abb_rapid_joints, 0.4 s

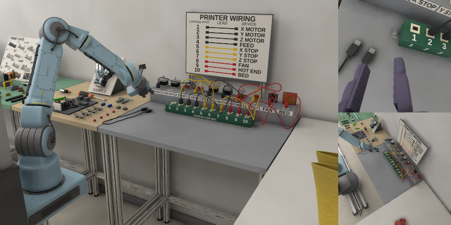R joints -25 26 -53 117 99 36 31, 612 -128 966, 79 -5 -61, 28 -86 43, 35. Torso joints 399. Base. Camera -639 -989 1419, 80 49 -34, 52 -86 -1
MoveAbsJ [-25.1,25.9,-53.3,117.2,99.1,35.8,30.8], vmax, fine, tool0;
g_MoveTo 34.7;
Set_torso [399.3];
Set_base [0.0,0.0,0.0];

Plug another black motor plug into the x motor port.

MoveAbsJ [-30.6,29.1,-51.9,119.6,118.0,22.6,60.0], vmax, fine, tool0;
